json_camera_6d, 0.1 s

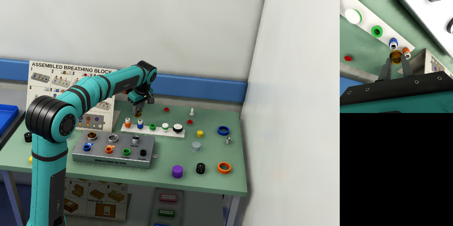R -150 -12 1644, -20 72 67, -70 38 -61, 25. Base. Camera 1845, 5 -82 -57
{"arm": {"position": [-0.150, -0.012, 1.644], "rotation": [0.691, 0.586, -0.422, -0.695, 0.381, -0.610], "gripper": 0.025}, "base": [0.000, 0.000, 0.000]}

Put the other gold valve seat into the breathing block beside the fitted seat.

{"arm": {"position": [-0.182, 0.016, 1.589], "rotation": [0.732, 0.563, -0.385, -0.650, 0.405, -0.643], "gripper": 0.020}, "base": [0.000, 0.000, 0.000]}
